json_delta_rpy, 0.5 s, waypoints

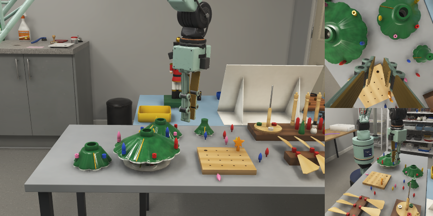R 823 -108 141, -2 1 -100, 100 0 -2, 25. Base. Camera -134 -677 513, 78 55 -30, 58 -81 1

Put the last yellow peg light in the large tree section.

{"arm": {"position": {"x": 136.0, "y": -113.2, "z": -32.4}, "rotation": {"roll": -0.9, "pitch": -0.9, "yaw": 13.0}}}
